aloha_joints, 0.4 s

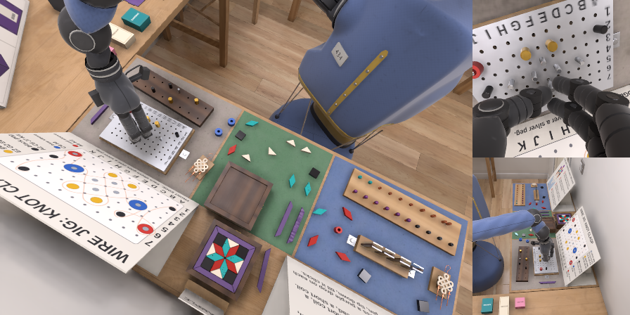R joints 128 31 -116 97 -65 32 58, 818 -94 59, 10 24 -97, -22 95 21, 0, tips 0 -10 177, 15 10 179, -15 6 177. Torso joints 324. Base. Camera 757 255 634, -22 -26 -94, -86 50 6
[2.239, 0.536, -2.016, 1.690, -1.132, 0.551, 1.012, 0.00, 0.000, -0.010, 0.177, 0.015, 0.010, 0.179, -0.015, 0.006, 0.177, 0.324, 0.000, 0.000, 0.000]

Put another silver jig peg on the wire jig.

[2.236, 0.536, -2.016, 1.691, -1.130, 0.548, 1.012, 0.00, 0.000, -0.006, 0.175, 0.015, 0.004, 0.177, -0.015, 0.005, 0.177, 0.324, 0.000, 0.000, 0.000]
